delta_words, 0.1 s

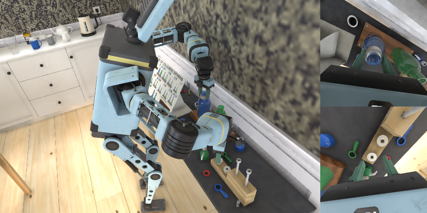R 191 845 684, 0 100 -1, -37 -1 -93, 52. L 177 758 1064, 1 100 1, 62 0 -79, 45. Base. Camera 941, -7 61 79, 99 11 0

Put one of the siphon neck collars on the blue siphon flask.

R right 0 L left 1 down 2 tipaway 0 open 16 B500500500
